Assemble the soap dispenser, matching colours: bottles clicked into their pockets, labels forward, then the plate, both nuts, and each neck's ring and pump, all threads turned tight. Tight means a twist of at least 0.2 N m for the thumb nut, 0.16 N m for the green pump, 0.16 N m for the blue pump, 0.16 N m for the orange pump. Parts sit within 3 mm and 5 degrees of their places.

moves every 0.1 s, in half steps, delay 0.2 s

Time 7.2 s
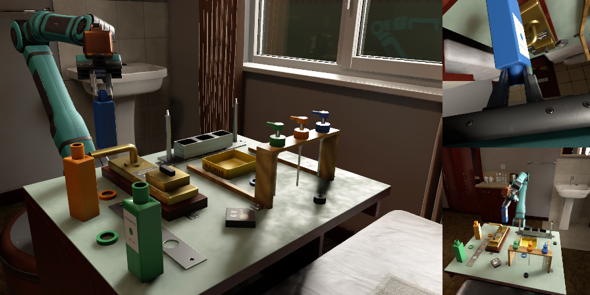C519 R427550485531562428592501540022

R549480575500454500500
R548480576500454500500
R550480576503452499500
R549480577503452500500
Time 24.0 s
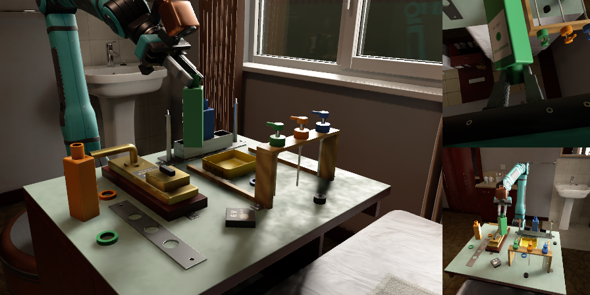C519 R486532446565555448562501578023

R512478585500524500500
R512478584501524499500
R513474589501526499500
R514474596500530500500
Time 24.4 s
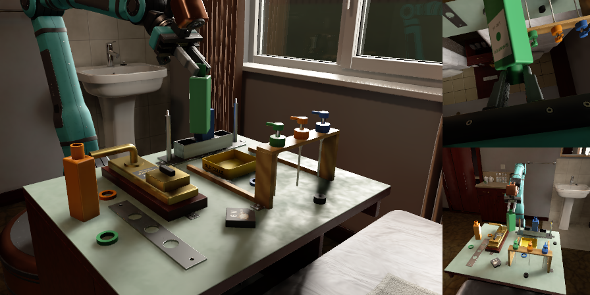C519 R489529460557555439573501568023

R516472601498532499500
R516470605498532499500
R514470607498532499500
R516470608500534500500
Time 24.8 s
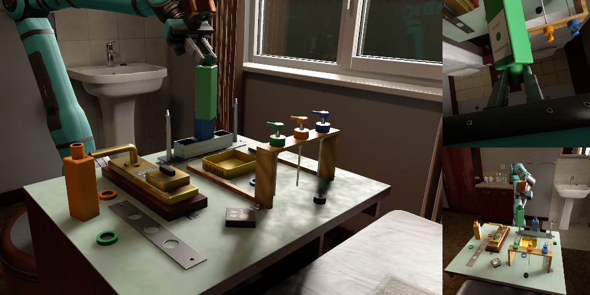C519 R491525477545555430584501555023

R516472611500534500500
R518474616500536500500
R518478623500536500500
R518488626502538501500
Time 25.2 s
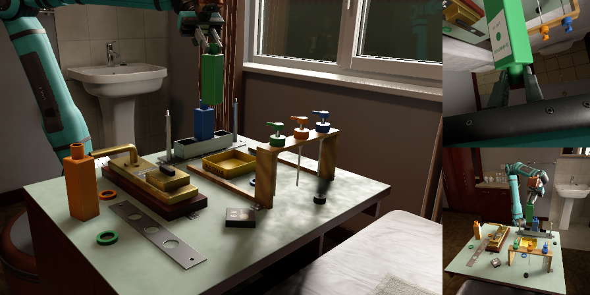C519 R494520495531555422593500537023

R518502627502538501500
R516526613502534501500
R512554591502526502500
R506582560502518502500
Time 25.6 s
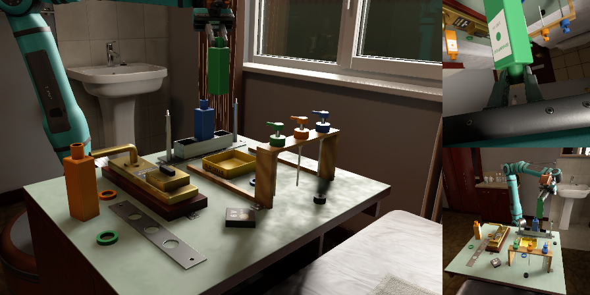C519 R498520516515555417599500517023

R502600533
R498608514
R498608504
R496596502
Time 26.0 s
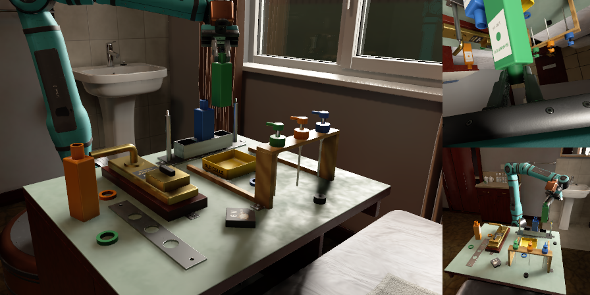C519 R499535524508555417600500510023

R498574502
R498548502
hold
R498508500500502500500
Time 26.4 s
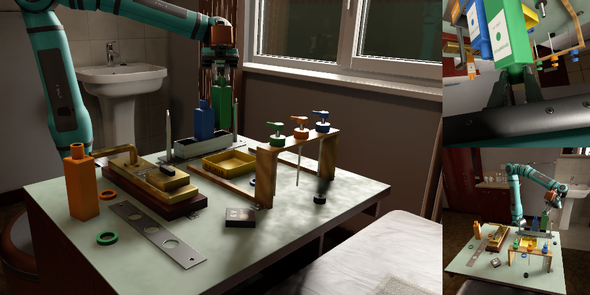C519 R499549524508555417600500509023

hold
hold
hold
hold
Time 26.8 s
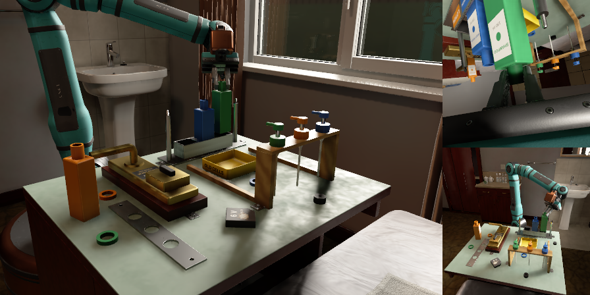C519 R499550524507555417600501509023

hold
R496496500
R494498498
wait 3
R498498502
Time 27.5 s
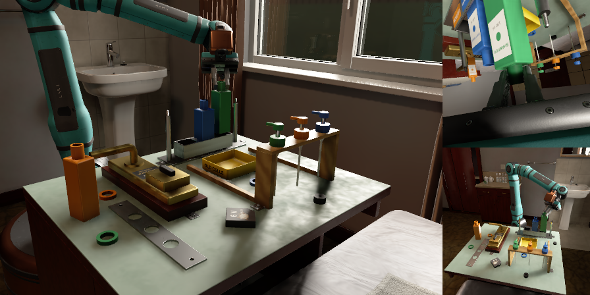C519 R499550524507555417600501509023

R498502502
R498508502
R496512502500502498500
R496512502
R498510502
hold
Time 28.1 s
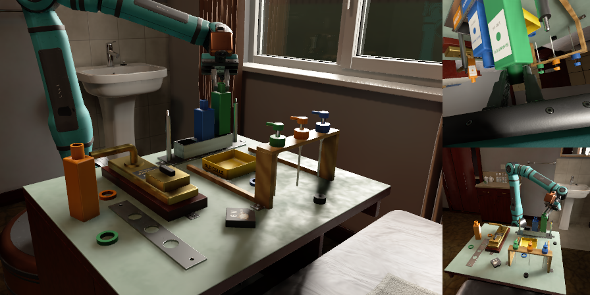C519 R498552524507555417600500508023

R498502500
hold
hold
hold
